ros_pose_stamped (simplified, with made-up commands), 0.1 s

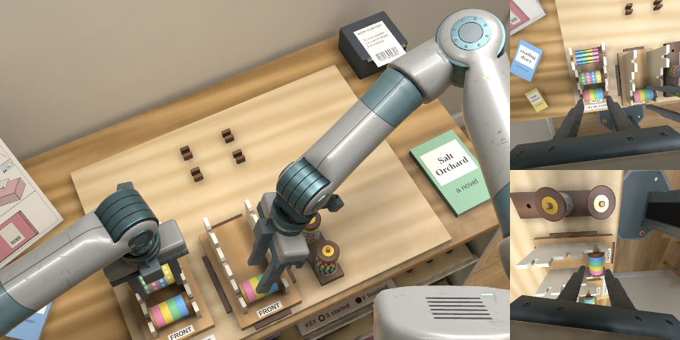R 413 65 112, -4 37 -93, -98 17 11, 48. L 448 237 179, 0 0 -100, 0 -100 0, 54. Base. Camera -10 209 1279, 47 -17 -87, -42 -90 -5
right_pose: {position: {x: 0.4129, y: 0.0646, z: 0.1115}, orientation: {x: -0.624, y: 0.758, z: 0.159, w: 0.102}}
right_gripper: {position: 0.0483}
left_pose: {position: {x: 0.4476, y: 0.2370, z: 0.1791}, orientation: {x: 1.000, y: -0.001, z: -0.002, w: 0.002}}
left_gripper: {position: 0.0535}
base: {forward: 0.0000, left: 0.0000, turn_left: 0.000}

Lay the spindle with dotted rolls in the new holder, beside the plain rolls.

right_pose: {position: {x: 0.4315, y: 0.0414, z: 0.1379}, orientation: {x: -0.497, y: 0.852, z: 0.165, w: 0.000}}
right_gripper: {position: 0.0480}
left_pose: {position: {x: 0.4479, y: 0.2368, z: 0.1793}, orientation: {x: 1.000, y: -0.001, z: -0.002, w: 0.002}}
base: {forward: 0.0000, left: -0.0001, turn_left: 0.000}
